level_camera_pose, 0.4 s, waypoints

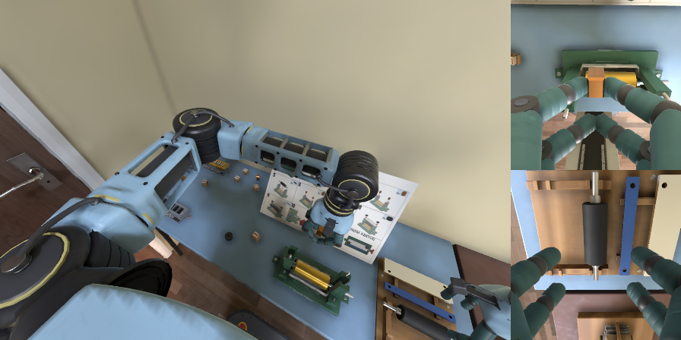R 438 487 35, 0 100 0, 48 0 88, 58, tips 19 -37 131, 19 37 131, -19 37 131, -19 -37 131. L 165 437 200, -2 100 0, 88 1 -48, 8, tips 19 12 130, 19 -12 130, -19 -6 128, -19 6 128. Base. Camera 639, 0 71 71, 100 0 0
R609622259500600500548500588058t500500500i500500500m500500500r500500500 L541609300498600500588501452008t500500500i500500500m500500500r500500500 B500500500

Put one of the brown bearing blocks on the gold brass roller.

R609622259500600500548500588059i500501500 L555613275500600499589500454000t500488495i500519491m500511494r500489494
